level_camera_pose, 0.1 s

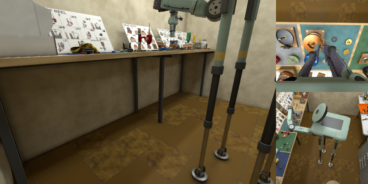R 328 -118 1386, 0 100 -1, -69 -1 -72, 14. Base. Camera 802, -1 30 95, 100 2 0
R582471597500600499431499428014 B500500500

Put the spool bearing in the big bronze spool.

R587472603500600500432500427012
